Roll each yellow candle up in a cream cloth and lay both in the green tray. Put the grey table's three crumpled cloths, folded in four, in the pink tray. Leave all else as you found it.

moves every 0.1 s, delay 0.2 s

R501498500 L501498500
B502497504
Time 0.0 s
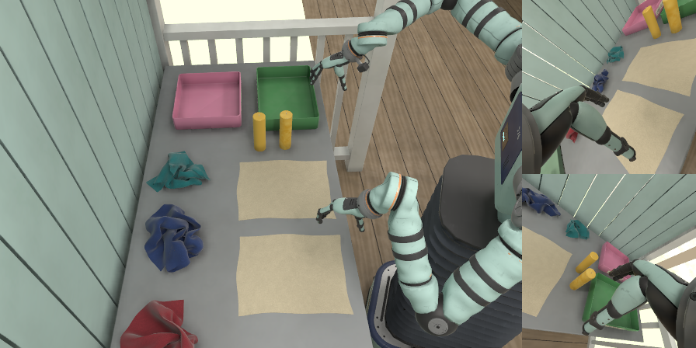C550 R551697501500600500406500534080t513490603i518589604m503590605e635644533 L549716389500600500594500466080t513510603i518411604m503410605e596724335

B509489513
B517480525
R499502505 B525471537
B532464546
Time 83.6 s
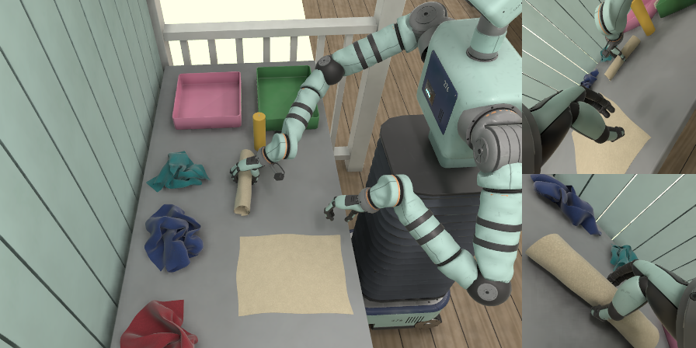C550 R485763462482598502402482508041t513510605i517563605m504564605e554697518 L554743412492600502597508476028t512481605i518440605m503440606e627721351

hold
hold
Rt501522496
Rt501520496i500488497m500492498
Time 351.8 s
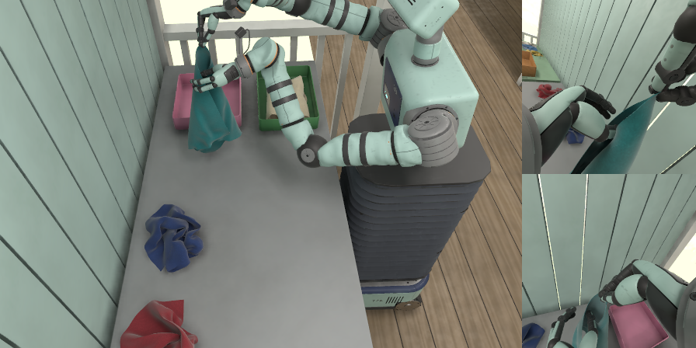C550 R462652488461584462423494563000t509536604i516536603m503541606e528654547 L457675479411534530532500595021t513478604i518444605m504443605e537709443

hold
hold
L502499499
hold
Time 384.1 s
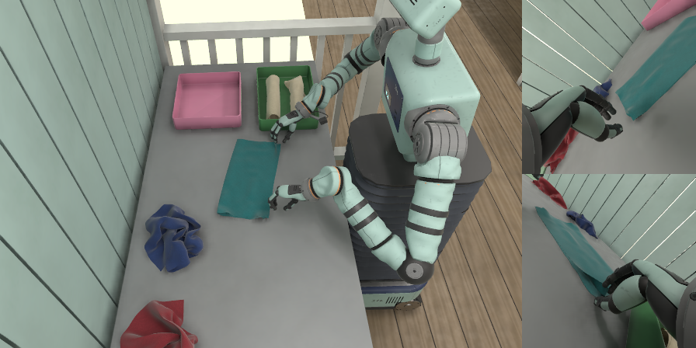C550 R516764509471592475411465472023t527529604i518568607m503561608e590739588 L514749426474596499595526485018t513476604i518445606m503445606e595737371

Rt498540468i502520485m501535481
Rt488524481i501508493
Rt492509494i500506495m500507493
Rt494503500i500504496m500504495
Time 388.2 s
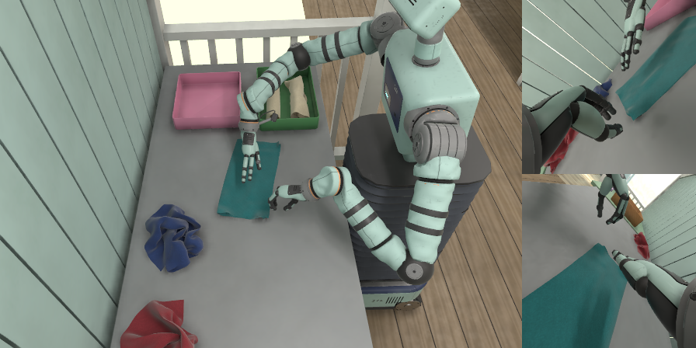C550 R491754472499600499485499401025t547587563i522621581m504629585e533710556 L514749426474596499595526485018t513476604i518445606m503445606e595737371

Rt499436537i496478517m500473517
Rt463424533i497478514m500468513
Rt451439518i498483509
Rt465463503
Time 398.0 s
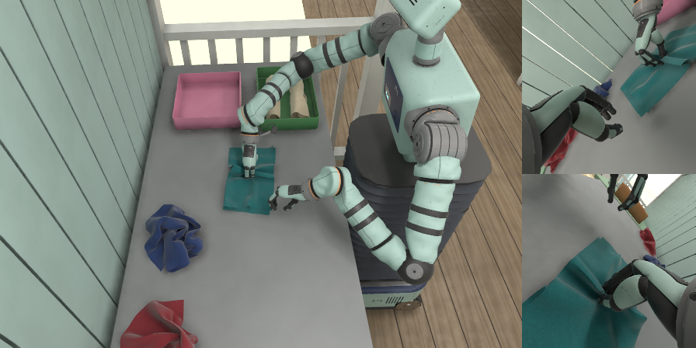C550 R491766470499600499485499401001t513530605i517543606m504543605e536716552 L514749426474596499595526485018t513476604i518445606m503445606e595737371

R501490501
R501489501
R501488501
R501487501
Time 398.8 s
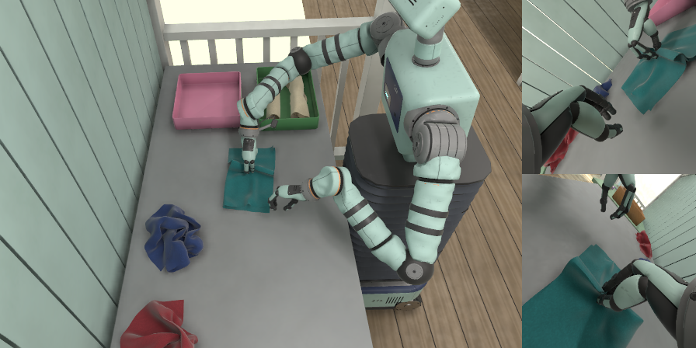C550 R491758471499600499485499401001t513529605i518543606m504543605e534712554 L513749426474596499595526485018t513476604i518445606m503445606e595737371

R501484501
R501487501
R501491500
R501495500
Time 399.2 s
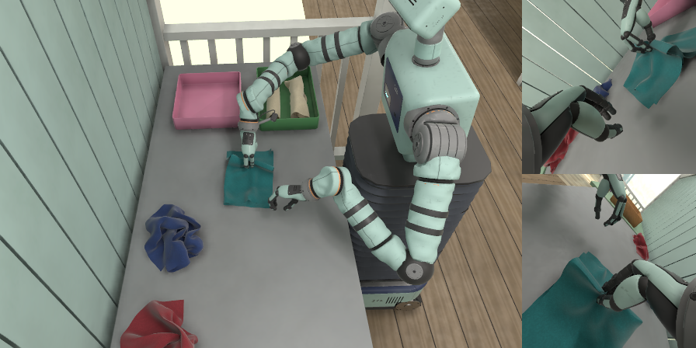C550 R491751471499600499485499401001t513529605i518543606m504543605e532708555 L514749426474596499595526485018t513476604i518445606m503445606e595737371

hold
hold
hold
R501494501
R501488502
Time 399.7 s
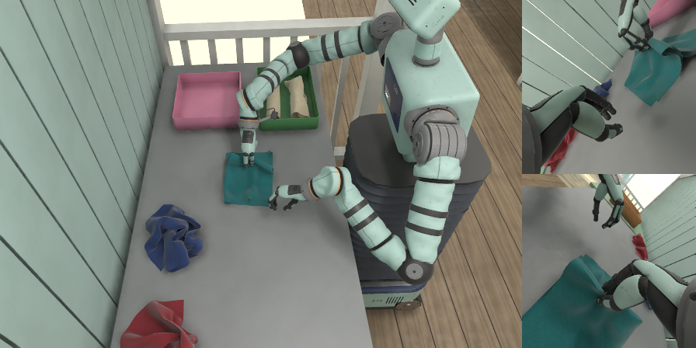C550 R491751470499600499485499401001t513529605i518543606m504543605e532708555 L514749426474596499595526485018t513476604i518445606m503445606e595737371

R501481502
R501476502
R500475503
R499474504
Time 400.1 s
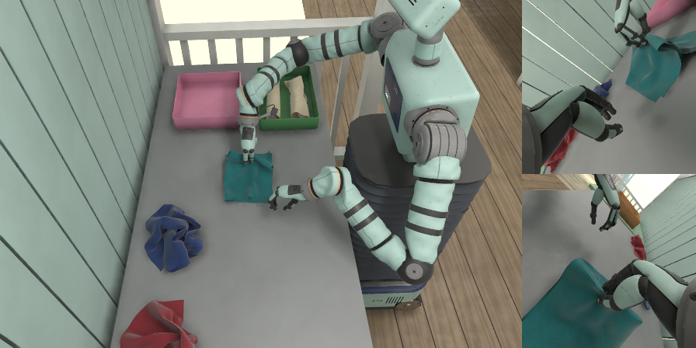C550 R491745471499600499485499401001t513529605i518543606m504543605e531704556 L513749426474596499595526485018t513476604i518445606m503445606e595737371

R499474505499502500500
R499473506499503500500
R498471509498505500500
R497469512497506500500
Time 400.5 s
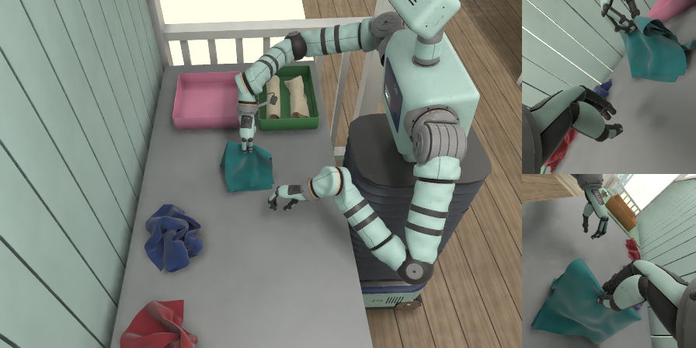C550 R490734473499600498483498401001t513529605i518543606m504543605e530698559 L513749426474596499595526485018t513476604i518445606m503445606e595737371

R495470516497507501500
R494472518497507501500
R493475520496508501500
R492480521496509501500
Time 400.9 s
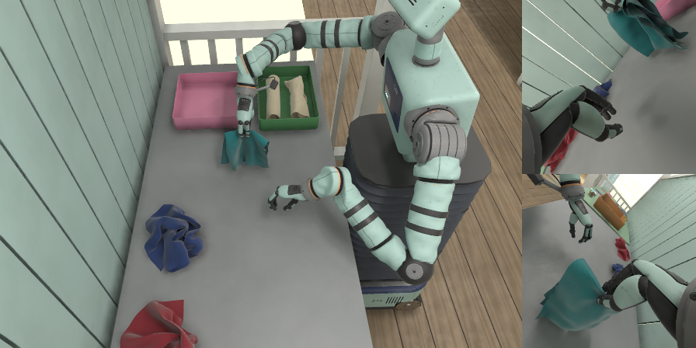C550 R488723477498600495475495403001t513529605i518543606m504543605e530693564 L514749426474596499595526485018t513476604i518445606m503445606e595737371

R491483524496511502500
R489486528495514503500
R487487532494515504500
R486488535495515504500
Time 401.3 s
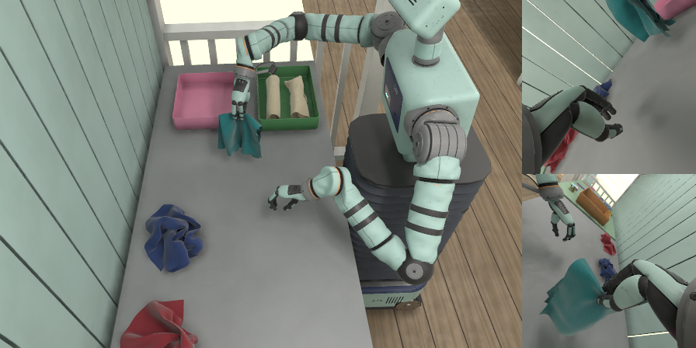C550 R484713486495599489462488408001t513529605i518543606m504543605e533689572 L513749426474596499595526485018t513476604i518445606m503445606e595737371

R484489536495515504500
R483491536495515504500
R483493535495515504500
R483495534495515504500
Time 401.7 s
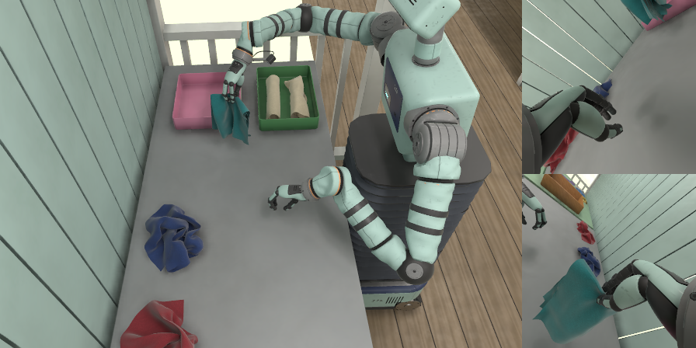C550 R475708503485597483440477423001t513529605i518543606m504543605e541689586 L514749426474596499595526485018t513476604i518445606m503445606e595737371

R482497532496514504500
R482499531497513505500
R481500530497512506500
R480501530497512506500
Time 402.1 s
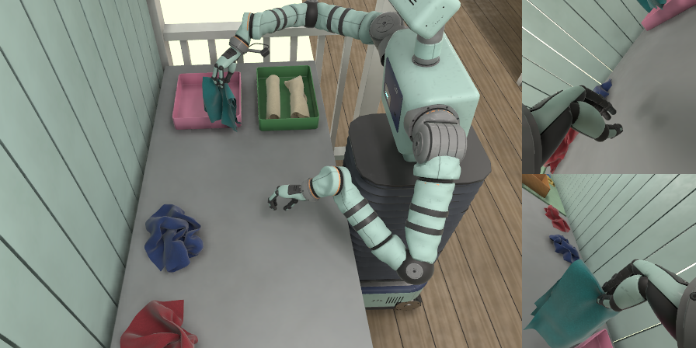C550 R468707516476595480428469438001t513529605i518543606m504543605e545689590 L514749426474596499595526485018t513476604i518445606m503445606e595737371

R480501530498513505500
R479502530498513505500
R479502528498512506500
R480502527498512506500
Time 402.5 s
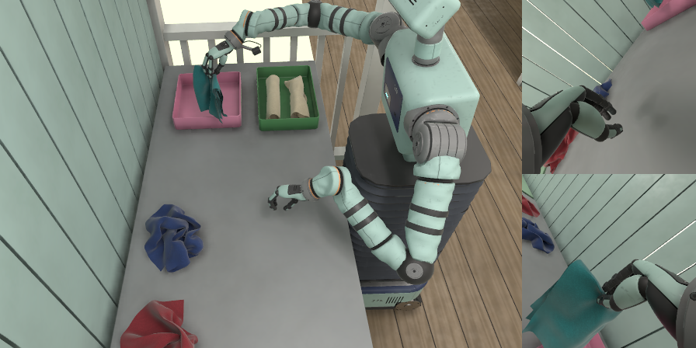C550 R458707530465592481420460454001t513529605i518543606m504543605e548691593 L514749426474596499595526485018t513476604i518445606m503445606e595737371

R482503526498512506500
R483503525498512506500
R485504523498512505500
R487504520498511505500
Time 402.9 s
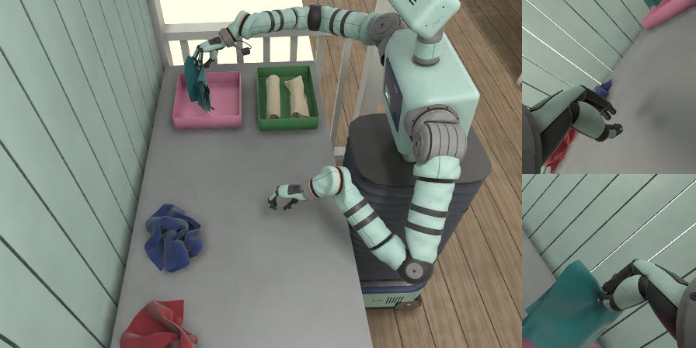C550 R447709544453587486417451473001t513529605i518543606m504543605e549696593 L513749426474596499595526485018t513476604i518445606m503445606e595737371

R488505518499509504500
R488506518500507503500
R489507517500506503500
R491509516500506503500
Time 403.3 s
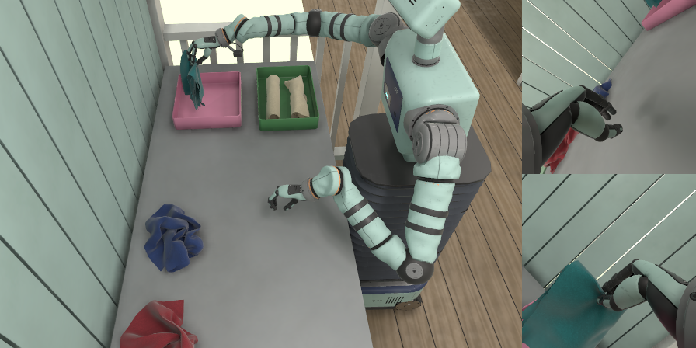C550 R440712554447584491417446487001t513529605i518543606m504543605e549700591 L514749426474596499595526485018t513476604i518445606m503445606e595737371

R492510515500506503500
R493510513500506502500
R495507510500505502500
R498505506500504502500
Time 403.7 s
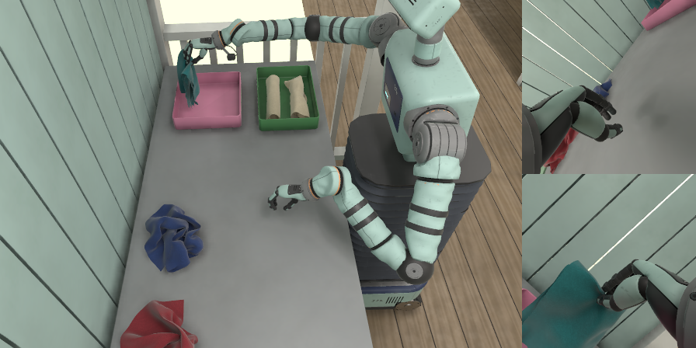C550 R435717561443582496418443494001t513529605i518543606m504543605e548704589 L514749426474596499595526485018t513476604i518445606m503445606e595737371

R500503503
hold
hold
hold
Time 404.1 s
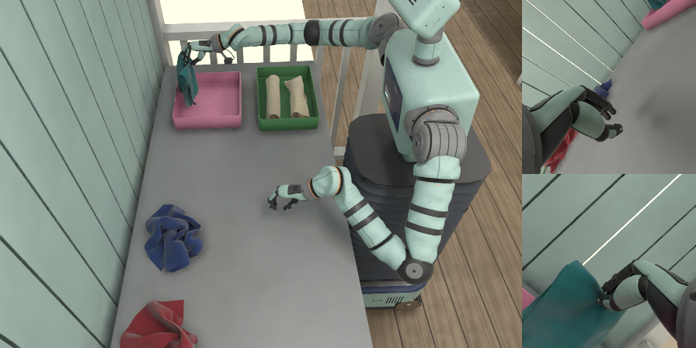C550 R434720564441581498419441498001t513529605i518543606m504543605e548706588 L513749426474596499595526485018t513476604i518445606m503445606e595737371

hold
hold
hold
R501497498
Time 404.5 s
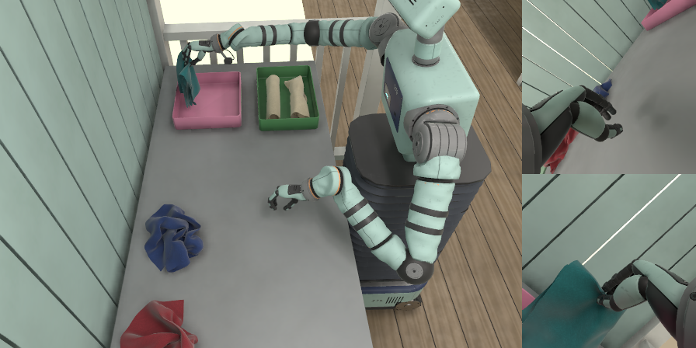C550 R434719564441581498419441498001t513529605i518543606m504543605e548707588 L514749426474596499595526485018t513476604i518445606m503445606e595737371

hold
hold
hold
hold
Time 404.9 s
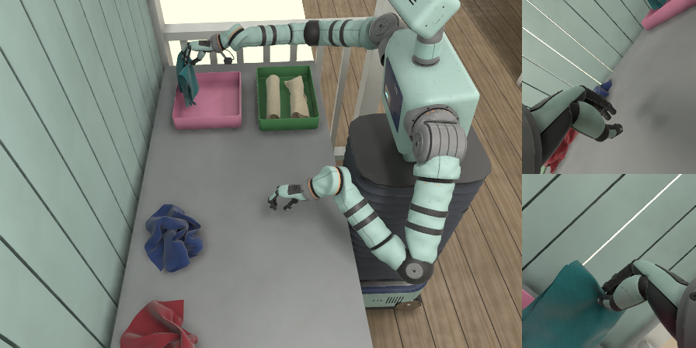C550 R434719563441581498419441498001t513529605i518543606m504543605e548706588 L514749426474596499595526485018t513476604i518445606m503445606e595737371

hold
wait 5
R501501502
R501504505
R502507506
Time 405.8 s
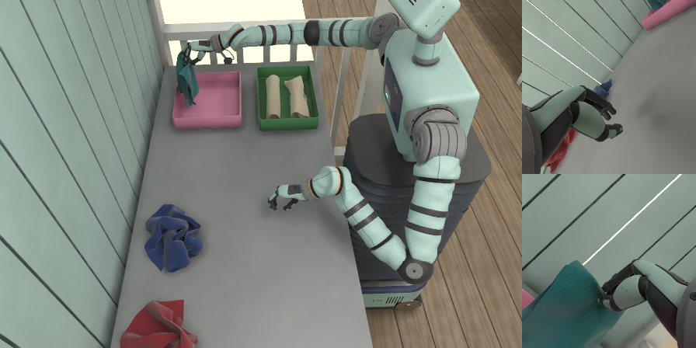C550 R434719563441581498419441498001t513529605i518543606m504543605e548707588 L514749426474596499595526485018t513476604i518445606m503445606e595737371

R503509507
R504511506
R507512504
R511511501500500499500
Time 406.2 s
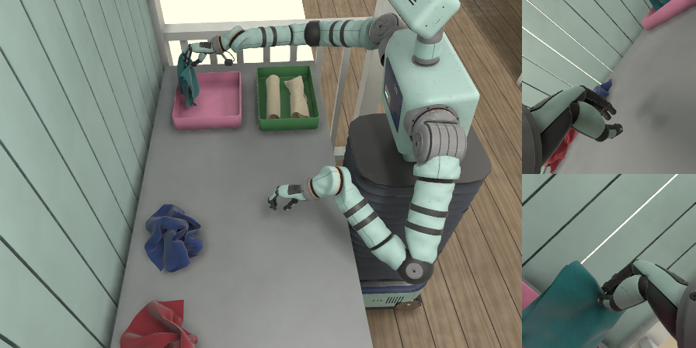C550 R434724566441581498419441498001t513529605i518543606m504543605e550708588 L513749426474596499595526485018t513476604i518445606m503445606e595737371

R514511499
R515511499500500499500
R515512499500500498500
R516512499500500497500
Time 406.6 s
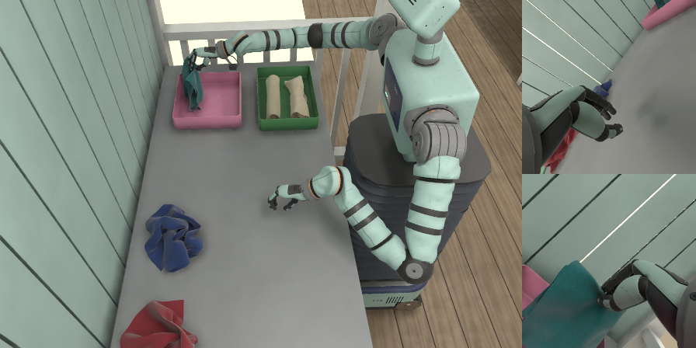C550 R439730567442582498418442498001t513529605i518543606m504543605e554712590 L514749426474596499595526485018t513476604i518445606m503445606e595737371

R517513500500500497500
R517514501501500497500
R517513500500500497500
R516513500500500497500e509501506
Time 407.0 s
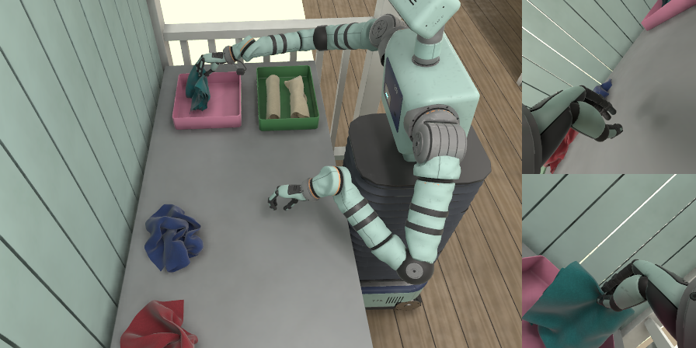C550 R446736567446584499416446498001t513529605i518543606m504543605e560716593 L514749426474596499595526485018t513476604i518445606m503445606e595737371

R515514500500500496500e508500506
R515514500500500496500
R515514499500499496500
R514514500500500496500
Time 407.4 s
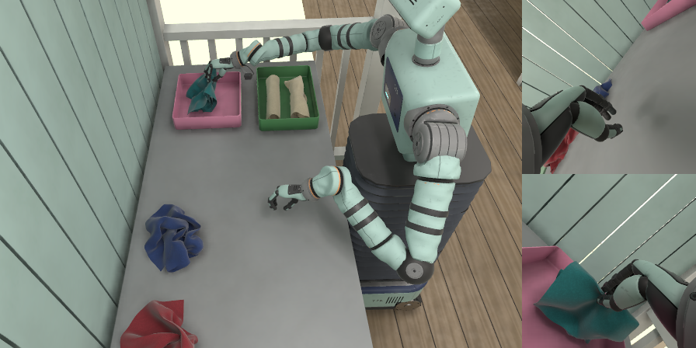C550 R453743567450587499413450498001t513529605i518543606m504543605e564717596 L514749426474597499595526485018t513476604i518445606m503445606e595737371

R512513500500500497500
R510513500500500497500
R508512500500500496500
R507512499500500496500
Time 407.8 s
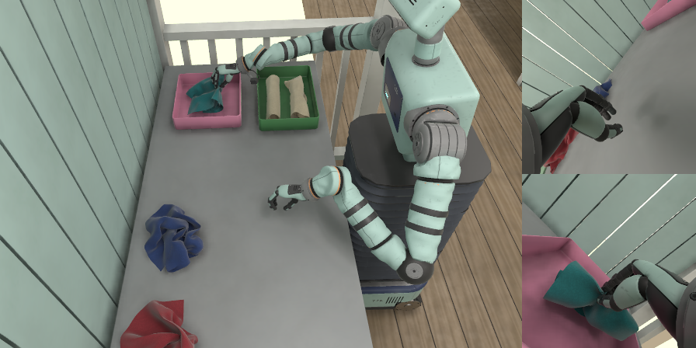C550 R458750567455589499411455498001t513529605i518543606m504543605e568719597 L514749426474596499595526485018t513476604i518445606m503445606e595737371

R506512499500500497500
R506511500500500497500
R505509500500500497500
R504508500500500497500
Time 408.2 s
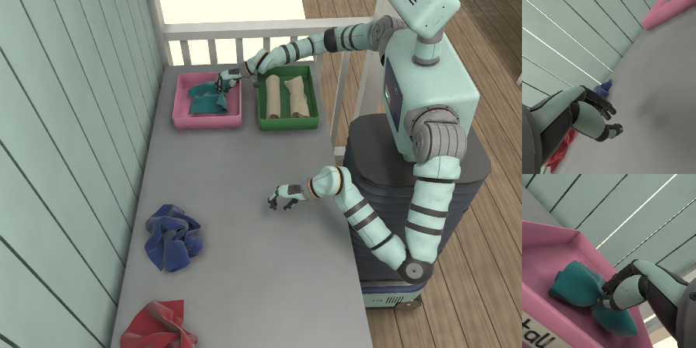C550 R461756567460591499409460498001t513529605i518543606m504543605e569720596 L513749426474596499595526485018t513476604i518445606m503445606e595737371

R503508500500500497500
R502507500500500498500
R502505499500500498500
R502503500
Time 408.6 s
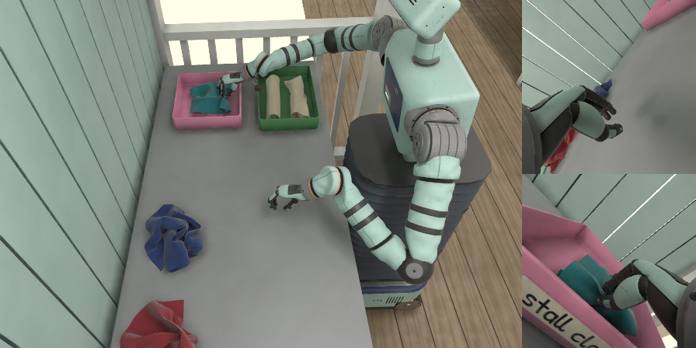C550 R463761567464593499407464498001t513529605i518543606m504543605e568720596 L514749426474596499595526485018t513476604i518445606m503445606e595737371

R501502500500500499500
hold
hold
hold
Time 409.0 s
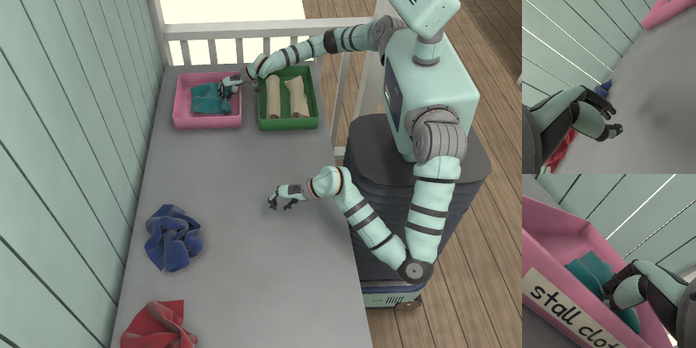C550 R463763567466594499406466498001t513529605i518543606m504543605e568720596 L514749426474596499595526485018t513476604i518445606m503445606e595737371

hold
R501499500
R501500500
hold
R501499500
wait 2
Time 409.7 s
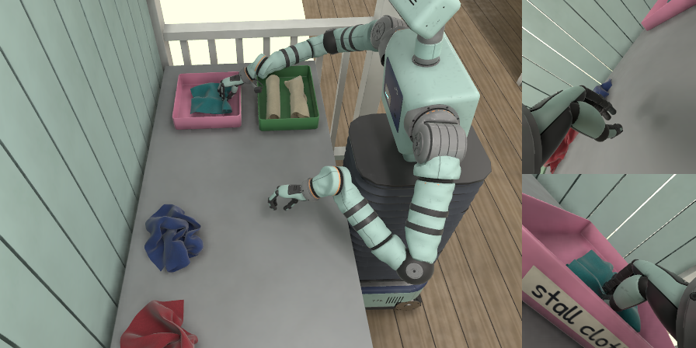C550 R463763567466594499406466498001t513529605i518543606m504543605e568720596 L514749426474596499595526485018t513476604i518445606m503445606e595737371

hold
R501498500t500501500i500499500m500501500
Rt500498500i500505501m500506501
R502497500t500494500i500514501m500511500
R503497500t500493500m500512500
R502497500i500512500
R502497500i500504499
hold
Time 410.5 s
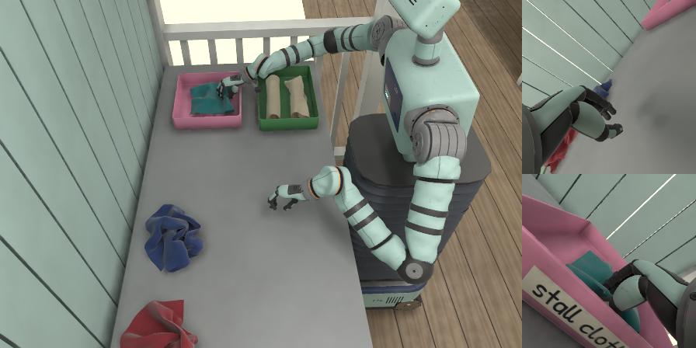C550 R463763567466594499406466498015t513525605i518552607m503553605e569720596 L513749426474596499595526485018t513476604i518445606m503445606e595737371

hold
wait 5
R502497499
R503496499500500499500
R504494500500500498500
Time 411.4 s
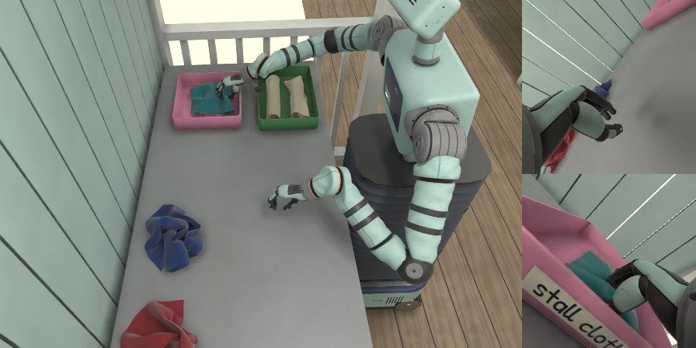C550 R464763567466594499406466498022t513522605i518556606m503557606e569720596 L514749426474596499595526485018t513476604i518445606m503445606e595737371

R505491500500500497500
R505490500501500497500
R504489500500500498500
R504488500500500497500
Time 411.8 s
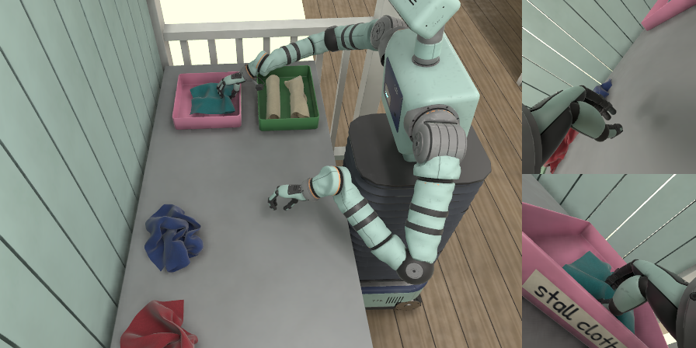C550 R465761567468595499405468498022t513522605i518556606m503557606e569718598 L514749426474596499595526485018t513476604i518445606m503445606e595737371

R504486500500500496500
R504484499500500496500
R503482499500500495500
R503481499500499495500
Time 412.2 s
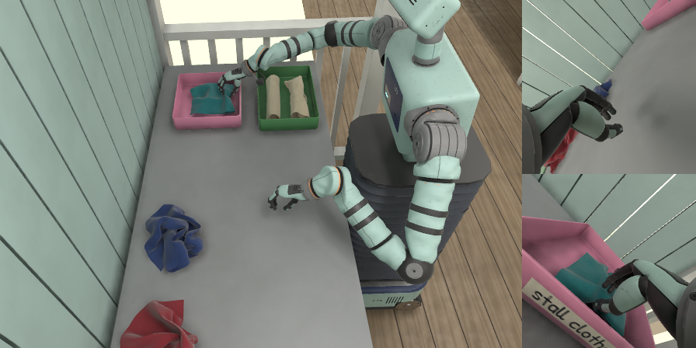C550 R467755567474596500404474498022t513522605i518556606m503557606e568713600 L514749426474596499595526485018t513476604i518445606m503445606e595737371

R503480498500498496500
R502480496500497497500
R501478494500497497500
R500477490500496497500
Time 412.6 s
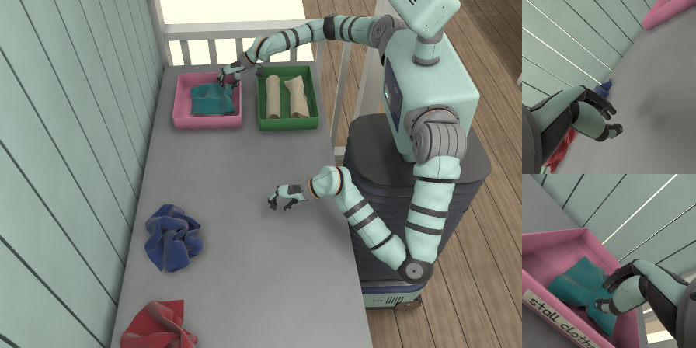C550 R468747567480598499402480496022t513522605i518556606m503557606e566707602 L513749426474596499595526485018t513476604i518445606m503445606e595737371

R499477488500496497500
R499480490500497497500
R500485492500498498500
R500491495
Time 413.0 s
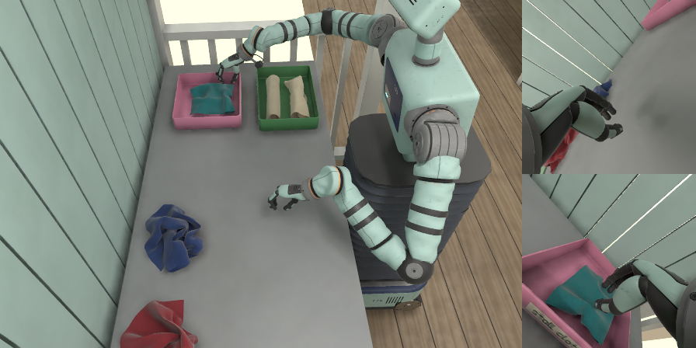C550 R468738563485599499402485490022t513522605i518556606m503557606e562702601 L514749426474596499595526485018t513476604i518445606m503445606e595737371

hold
hold
R503496497500499500500 L493496495500500501500t500501501i500499500m500499500
R505493494500499501500 L485493489501501502500
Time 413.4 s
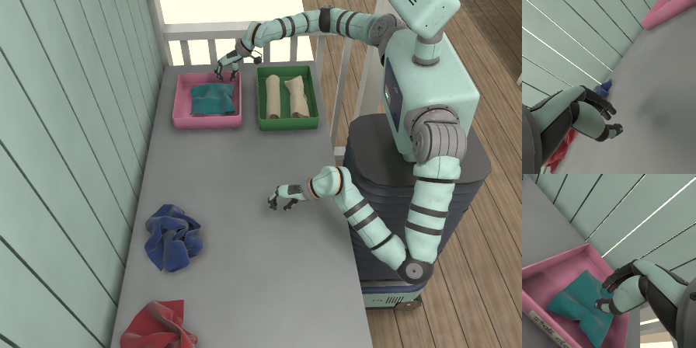C550 R467735561486599498402486489022t513522605i518556606m503557606e561701601 L514749426474596499595526485018t513476604i518445606m503445606e595737371

R507490490500499502500 L477491484502501504500t500501500e492486489
R509487487500498502500 L471490479502500506500
R510487486500497501500 L469490478502500506500
R510488486500497501500 L469491479503500506500
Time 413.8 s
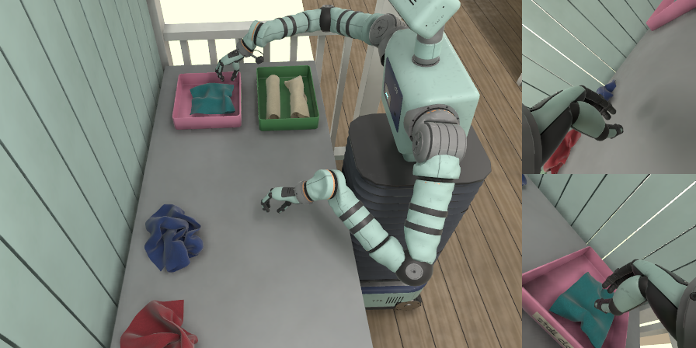C550 R469732558484599498402484487022t513522605i518556606m503557606e562700602 L505746420470595501594530485020t513477605i518444606m503444606e592732367

R509488486499498502500 L469493480503500506500
R510489486499498502500 L470494481502500506500
R511491486500498502500 L471496483502500506500
R511493486500498502500 L471497483501500505500
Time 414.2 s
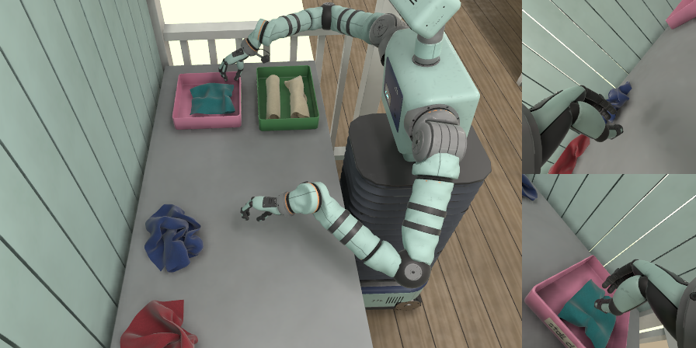C550 R473728551482598497403482484022t513522605i518556606m503557606e562698602 L490743411462592505591538486020t513477604i518444606m503444606e588728365

R511495486499498501500 L471499484501500505500
R511497486499498501500 L470501484501499504500
R511498486499498502500 L470502484500499504500
R512499486499498503500 L470503485500499504500
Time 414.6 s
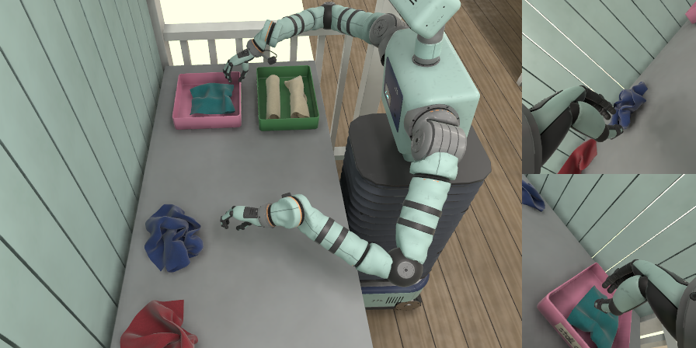C550 R478725545479598496404479481022t513522605i518556606m503557606e562699603 L477743404456589507588545487020t513477604i518444606m503444606e581726365

R512499486499498503500 L470504486500499504500
R512499486499498502500 L471505486500499504500
R512499486500498502500 L473506487501499504500
R513499486500498502500 L474506489501499504500
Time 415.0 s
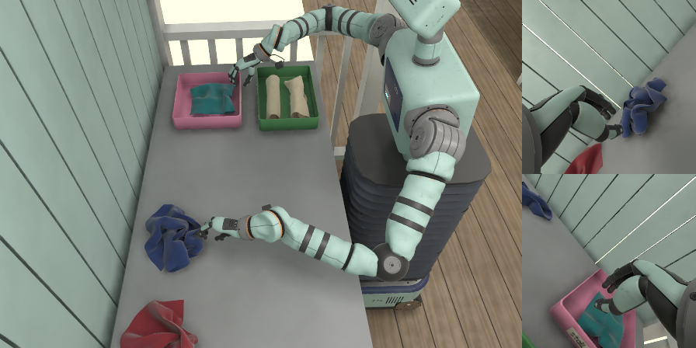C550 R482725539475597494406475479022t513522605i518556606m503557606e563701602 L462745396451587506586550488020t513477604i518444606m503444606e573724368

R513499486499498502500 L477506491500499504500
R513498486499498503500 L480507492500499504500
R514498486499499503500 L484508494500499504500
R514499486499499502500 L488508496500499503500
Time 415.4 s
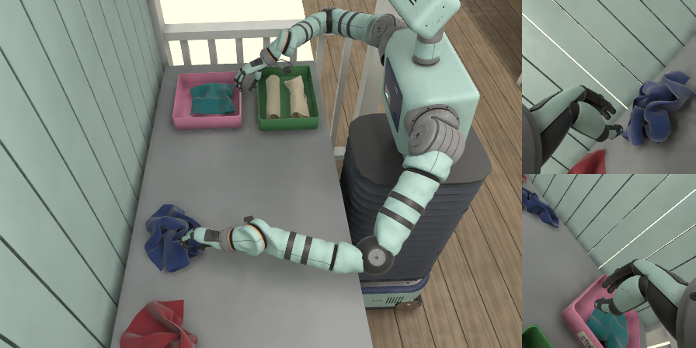C550 R488726532472596493407471476022t513522605i518556606m503557606e563703602 L451748391446584507583554490020t513477604i518444606m503444606e565722372

R514499485499498502500 L490509498500500502500
R513499486499498502500 L492510499
R511499489500499502500 L496509500
R509499492500499502500 L498506500
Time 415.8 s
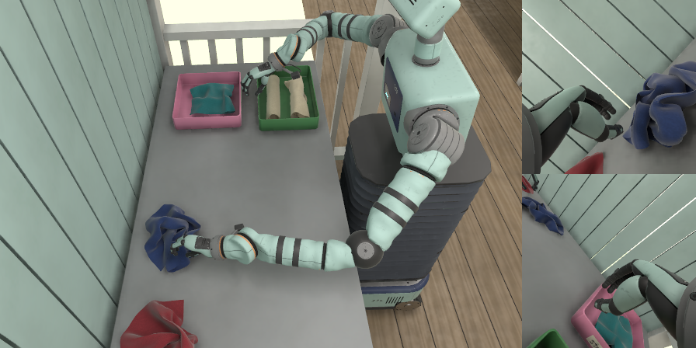C550 R493725526469595491409467475022t513522605i518556606m503557606e563707600 L445753389443582507581558490020t513477604i518444606m503444606e560720375

R505498496
hold
hold
hold
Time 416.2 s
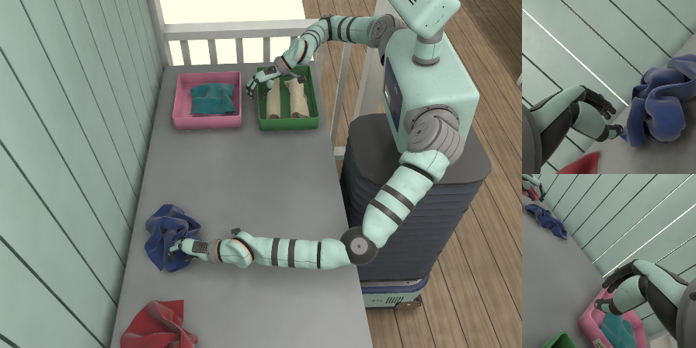C550 R496725523467594491410466474022t513522605i518556606m503557606e563708599 L443755389443582506581558490020t513477604i518444606m503444606e559720376

hold
L501498501
L501498502
hold
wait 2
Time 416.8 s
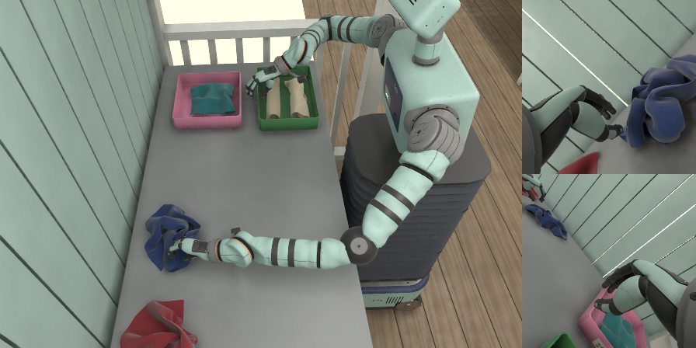C550 R496725523467594491410466474022t513522605i518556606m503557606e563708599 L443755390443582506581558490020t513477604i518444606m503444606e559720376

L502501501
L502503502
L502505502
L502507502
L502507501
